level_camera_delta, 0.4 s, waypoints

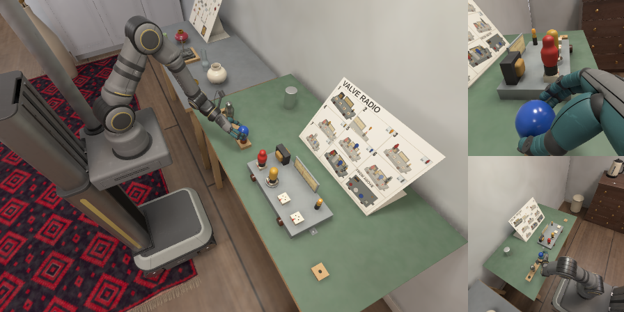R -7 743 677, 75 64 16, 21 1 -98, 50, tips 13 8 105, 20 72 106, 6 70 105. Base. Camera 835, -4 81 59, 100 5 0

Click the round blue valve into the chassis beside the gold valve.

R502502501500500500489t499504500i500493500m499495500 B500500500
